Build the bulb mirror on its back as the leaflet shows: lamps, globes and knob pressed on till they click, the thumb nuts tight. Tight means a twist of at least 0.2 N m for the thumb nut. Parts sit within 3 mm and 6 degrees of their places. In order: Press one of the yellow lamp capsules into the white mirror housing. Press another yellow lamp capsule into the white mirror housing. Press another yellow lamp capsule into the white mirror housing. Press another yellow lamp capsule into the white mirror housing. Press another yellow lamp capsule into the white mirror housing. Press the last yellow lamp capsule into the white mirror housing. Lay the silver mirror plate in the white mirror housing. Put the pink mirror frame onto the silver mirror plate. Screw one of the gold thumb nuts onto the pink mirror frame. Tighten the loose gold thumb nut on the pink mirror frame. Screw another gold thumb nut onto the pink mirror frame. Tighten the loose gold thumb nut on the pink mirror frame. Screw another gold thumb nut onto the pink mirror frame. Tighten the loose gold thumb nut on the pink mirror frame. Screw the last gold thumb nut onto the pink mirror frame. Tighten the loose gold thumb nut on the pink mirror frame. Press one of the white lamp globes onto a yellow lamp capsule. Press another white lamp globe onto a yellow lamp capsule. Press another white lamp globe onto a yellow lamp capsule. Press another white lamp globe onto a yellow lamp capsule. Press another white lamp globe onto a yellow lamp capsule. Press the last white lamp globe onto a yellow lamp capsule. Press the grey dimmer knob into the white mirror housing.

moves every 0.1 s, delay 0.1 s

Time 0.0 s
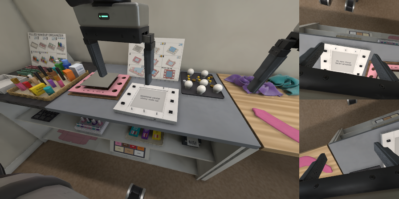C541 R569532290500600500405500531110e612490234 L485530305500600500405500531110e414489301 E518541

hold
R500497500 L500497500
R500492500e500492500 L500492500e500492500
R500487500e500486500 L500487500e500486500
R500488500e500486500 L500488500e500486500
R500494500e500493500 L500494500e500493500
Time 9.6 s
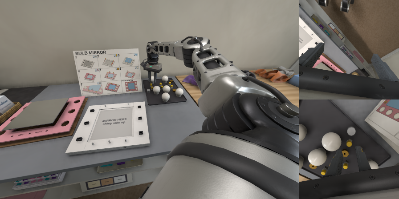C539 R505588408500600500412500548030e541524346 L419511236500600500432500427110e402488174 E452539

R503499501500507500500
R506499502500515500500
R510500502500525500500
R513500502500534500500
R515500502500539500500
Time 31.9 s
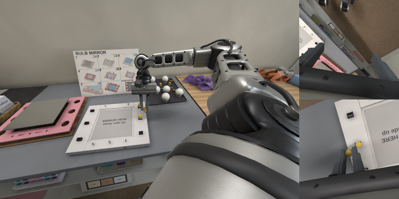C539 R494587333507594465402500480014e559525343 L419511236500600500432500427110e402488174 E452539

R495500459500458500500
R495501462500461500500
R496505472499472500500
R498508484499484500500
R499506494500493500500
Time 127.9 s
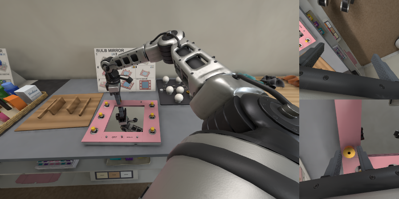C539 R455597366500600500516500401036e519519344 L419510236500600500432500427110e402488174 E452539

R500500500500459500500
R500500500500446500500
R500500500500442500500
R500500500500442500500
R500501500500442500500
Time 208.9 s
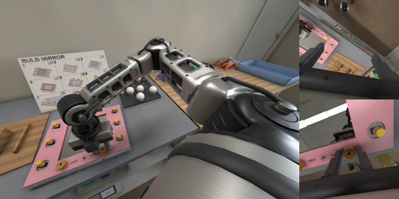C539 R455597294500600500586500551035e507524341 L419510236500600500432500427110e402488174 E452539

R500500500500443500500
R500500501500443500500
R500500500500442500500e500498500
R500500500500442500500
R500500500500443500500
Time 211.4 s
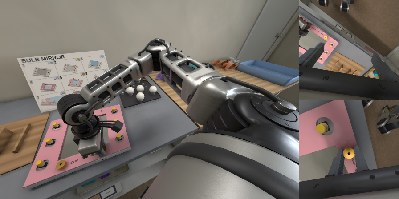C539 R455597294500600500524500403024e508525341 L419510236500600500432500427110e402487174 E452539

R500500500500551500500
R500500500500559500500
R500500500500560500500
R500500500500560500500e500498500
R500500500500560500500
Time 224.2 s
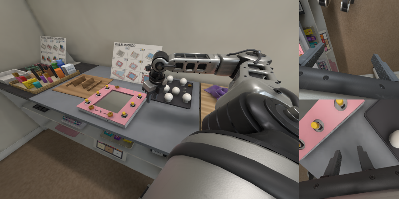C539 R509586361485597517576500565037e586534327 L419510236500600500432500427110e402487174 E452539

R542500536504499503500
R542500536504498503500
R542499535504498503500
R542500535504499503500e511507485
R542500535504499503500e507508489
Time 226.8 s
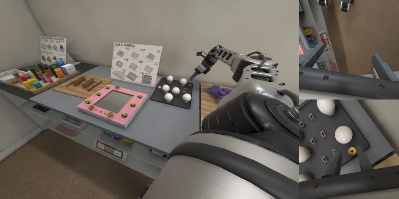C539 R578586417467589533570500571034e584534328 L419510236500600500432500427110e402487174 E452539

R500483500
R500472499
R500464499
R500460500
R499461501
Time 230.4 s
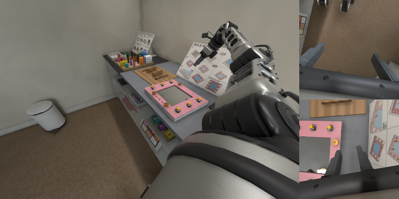C539 R579561417467588533570500571034e581529331 L419510236500600500432500427110e402487174 E452539

B494500433
B494500427
R500501500 L500500501 B493500424
R501500499 B493501422
B493501423
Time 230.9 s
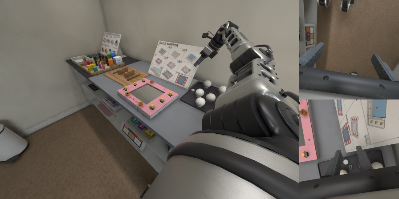C539 R579561417467588533570500571034e581529331 L419510237500600500432500427110e402487174 E452539

B493501426
B494500432
B495500440
R499500501 B496500449
R498500501 B496500459
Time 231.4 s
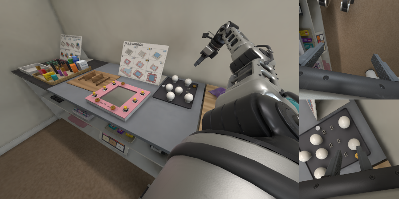C539 R579561417466588533570500571034e579529332 L419510237500600500432500427110e403487173 E452539

B497500471
R499500500 B499500484
R497500500 L500500499
hold
R500500500
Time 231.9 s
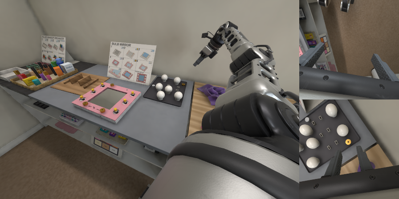C539 R578561417467588533570500571034e581529331 L419510236500600500432500427110e403487174 E452539

hold
hold
hold
R497507501501499501500
R494516503502498502500
R490528506502497503500
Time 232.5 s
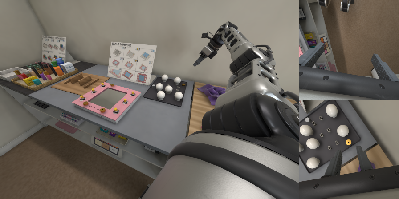C539 R577563418466588533570500572034e582530330 L419510236500600500432500427110e402487174 E452539

R485536508503495504500
R483540509504495504500
R484539509504495504500
R488530507503496504500
R492520504502497503500
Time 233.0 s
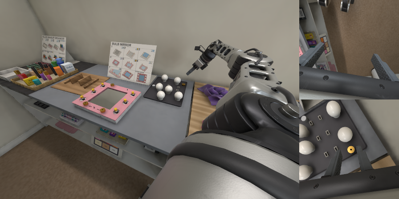C539 R570582422457583535563500577034e580532332 L419510236500600500432500427110e402487174 E452539

R496509502502499501500
R499503501501500500500
hold
hold
R500509500
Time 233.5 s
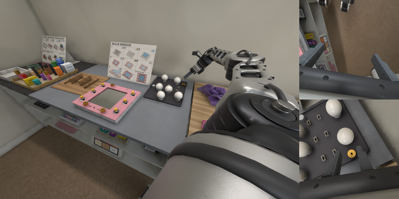C539 R568585423455582536562500578034e579533333 L419510236500600500432500427110e402487174 E452539

R499519500
R499531500
R499537500
R500532500
R500522500
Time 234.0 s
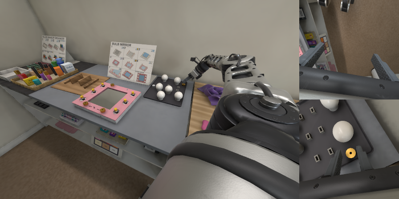C539 R568600423455582536562500578034e574537335 L419510236500600500432500427110e402487174 E452539

R500510500
R500503500
hold
R500500500500500500466
hold
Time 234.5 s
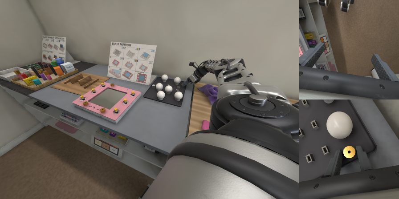C539 R568603423455582536562500578025e573539336 L419510236500600500432500427110e402487174 E452539

hold
hold
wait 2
R500491500
R500481500500501500500
R498473497499503500500
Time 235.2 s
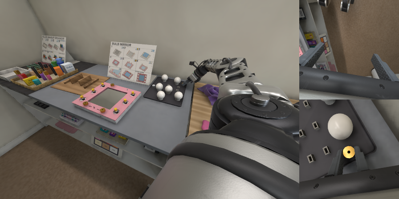C539 R568599423456582536563500578025e575536335 L419510236500600500432500427110e402487174 E452539

R494468495499505501500
R491470492500508500500
R488478488500513500500
R484484485500517500500
R481488482500520500500
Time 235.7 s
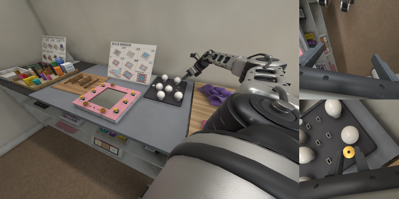C539 R562586418463582544577500564025e590534322 L419510236500600500432500427110e402487174 E452539

R478493478500523500500
R475498475500526500500
R473500474499527500500e507497490
R473501473499528500500e503499497
R473500472500529500500e497499505
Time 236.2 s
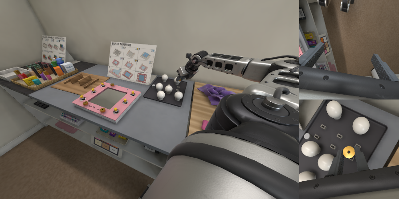C539 R550583405487582555597500523025e597532315 L419509236500600500432500427110e403487174 E452539

R471500470500531501500e491499514
R472500470500531501500e485500520
R479500476500525500500e484500519
R486500484500517500500e487500515
R493500492e493500508
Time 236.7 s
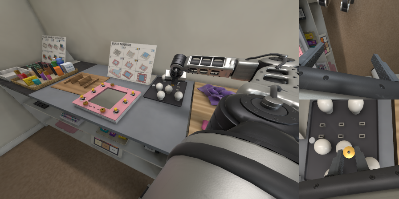C539 R537584391514582556597500475025e590532322 L419510236500600500432500427110e402487174 E452539

Re497500503
hold
R500500500500501500500
hold
R500500500500500500500
B500500502
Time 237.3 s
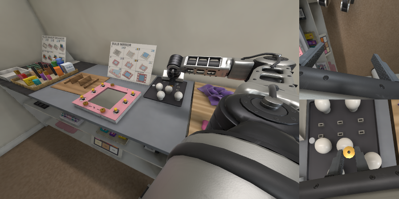C539 R536584391515582556597500474025e590532323 L419510236500600500432500427110e402487174 E452539

B503500510
B507500526
R498501501 B511500542
B514501556
R499500500 L500500499 B516501565
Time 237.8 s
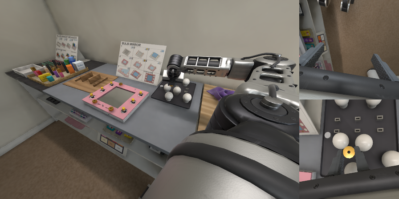C539 R536584391514582556597500475025e589532323 L419510236500600500432500427110e402487174 E452539

B517501569
B517501567
L500500500 B516501561
B513501550
B509500536
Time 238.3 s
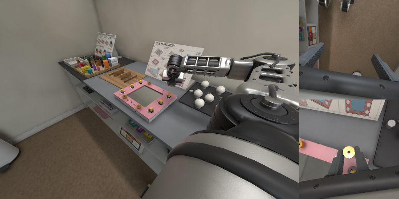C539 R536584391515582555597500474025e591532322 L419510236500600500432500427110e402487175 E452539

B504500519
R502500500
L501500501
hold
R500500500
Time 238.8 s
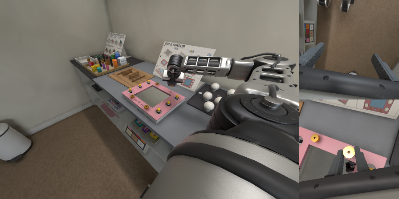C539 R536584391514582556597500475025e590532323 L419510236500600500432500427110e402487174 E452539

hold
hold
R501506500
R502513501
R503518501
R503519501
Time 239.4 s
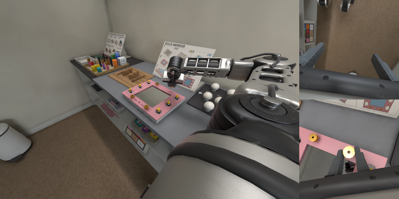C539 R537587391515582556597500475025e590532323 L419510236500600500432500427110e402487174 E452539

R502517500
R501513500
R500509500
R500507500
hold
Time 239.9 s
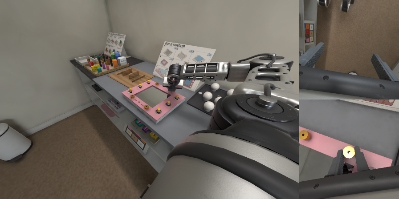C539 R538595391515582556597500475025e589532324 L419510236500600500432500427110e402487174 E452539

hold
R500501500
hold
hold
R500501500500500500510
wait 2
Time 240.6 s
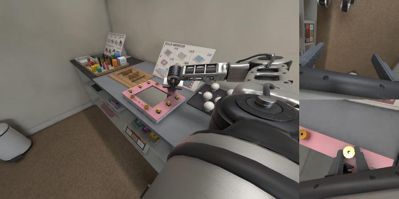C539 R538595391515582556597500475035e589532324 L419510236500600500432500427110e402487174 E452539

hold
R500500500494500501500
R500502500483500504500
R500502501476500506500
R500502500474500507500
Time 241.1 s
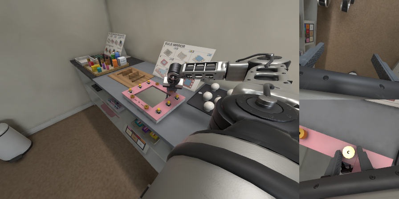C539 R538596392511590542597500474035e587532326 L419510236500600500432500427110e402487174 E452539

R499502499473500507500
R499501499473500507500
R499500499479487504500
R499499499490463501500
R500500499497446500500
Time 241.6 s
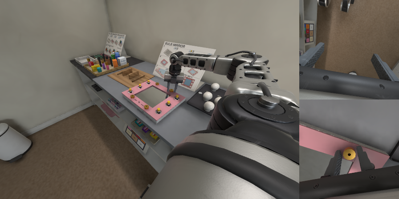C539 R538597391500600501599500488035e579533332 L419510236500600500432500427110e402487174 E452539

R501500500500441500500
R500500500500440500500
R500500500501440500500
R500500500501440500500
R501500500500440500500
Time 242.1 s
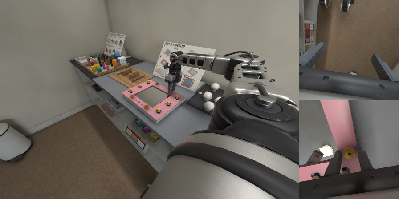C539 R538597391500600500557500582035e579533332 L419510236500600500432500427110e402487174 E452539

R500500500500440500500
R500500500500440500500
R500500500500440500500
R500500500500440500500
R500500500500440500500
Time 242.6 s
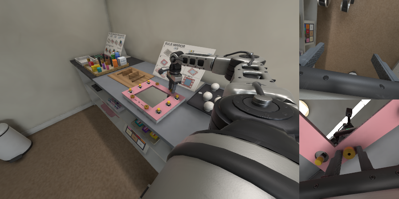C539 R538596391500600500452500588035e579534332 L419510236500600500432500427110e402487174 E452539

R500500500500439500500
R500500500500440500500
R500500500500440500500
R500500500500453500465
R500500500500476500500
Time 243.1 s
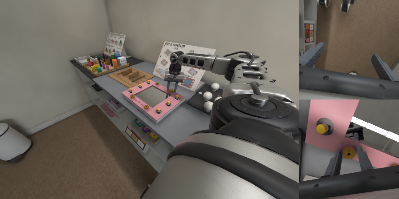C539 R538596391500600500400500498035e579534332 L419510236500600500432500427110e402487174 E452539

hold
hold
R500500500500513500500
R500500500500535500500
R500500500500551500500
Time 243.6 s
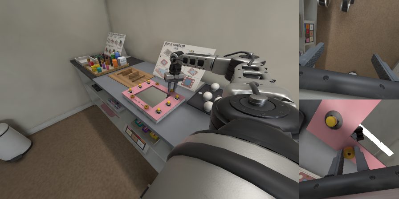C539 R538596391500600500400500500025e579534332 L419510236500600500432500427110e402487174 E452539

R500500500500557500500
R500500500500557500500
R500500500500557500500
R500500500500557500500
R500500500500557500500e499498501
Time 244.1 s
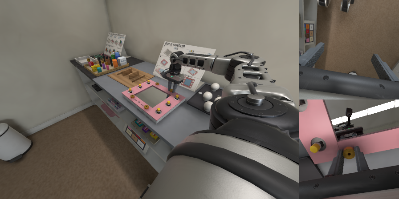C539 R538596391500600500449500586025e579534332 L419510236500600500432500427110e402487174 E452539

R500500500500557500500
R500500500500558500500
R500500500500558500500
R500500500500557500500
R500500500500557500500
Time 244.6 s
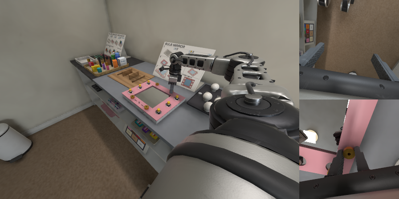C539 R538597391500600500549500587025e579534333 L419511236500600500432500427110e402488174 E452539

R500500500500557500500
R500500500500557500500
R500500500500557500500
R500500500500557500500
R500500500500557500500
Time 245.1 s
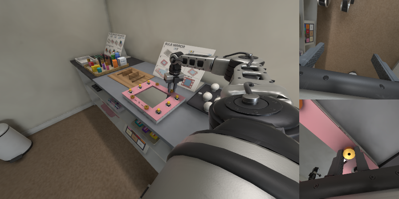C539 R538597391500600500600500501025e579534333 L419511236500600500432500427110e402488174 E452539

R500500500500557500500
R500500500500557500500
R500500500500557500500
R500500500500557500500
R500500500500558500500
